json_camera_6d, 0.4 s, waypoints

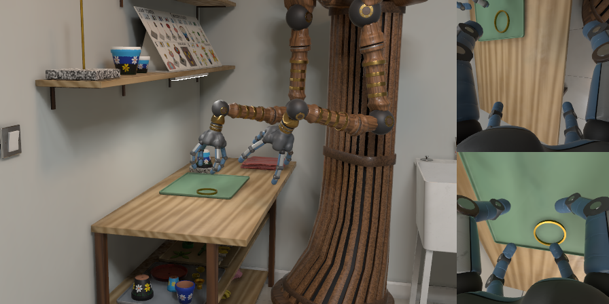R -103 70 2607, -23 96 18, 48 27 -83, 106, tips 0 -62 179, 62 0 179, 0 63 179, -62 0 178. L 149 34 2244, -39 69 61, 87 5 49, 195, tips 0 110 179, 110 0 179, 0 -110 179, -110 0 179. Base. Camera 1459, 1 -98 -18
{"right": {"position": [-0.103, 0.070, 2.607], "rotation": [0.847, 0.111, 0.521, 0.478, 0.273, -0.835], "gripper": 0.106, "thumb": [0.000, -0.062, 0.179], "index": [0.062, 0.000, 0.179], "middle": [0.000, 0.063, 0.179], "ring": [-0.062, 0.000, 0.178]}, "left": {"position": [0.149, 0.034, 2.244], "rotation": [-0.308, -0.726, 0.615, 0.867, 0.051, 0.495], "gripper": 0.195, "thumb": [0.000, 0.110, 0.179], "index": [0.110, 0.000, 0.179], "middle": [0.000, -0.110, 0.179], "ring": [-0.110, 0.000, 0.179]}, "base": [0.000, 0.000, 0.000]}

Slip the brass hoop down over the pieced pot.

{"right": {"position": [-0.096, 0.116, 2.526], "rotation": [0.856, -0.092, 0.510, 0.518, 0.165, -0.839], "gripper": 0.106, "thumb": [0.000, -0.063, 0.179], "index": [0.062, 0.000, 0.179], "middle": [0.000, 0.062, 0.178], "ring": [-0.063, 0.000, 0.178]}, "left": {"position": [0.149, 0.034, 2.244], "rotation": [-0.307, -0.727, 0.614, 0.867, 0.052, 0.495], "gripper": 0.195, "thumb": [0.000, 0.110, 0.179], "index": [0.110, 0.000, 0.179], "middle": [0.000, -0.110, 0.179], "ring": [-0.110, 0.000, 0.179]}, "base": [0.000, 0.000, 0.000]}
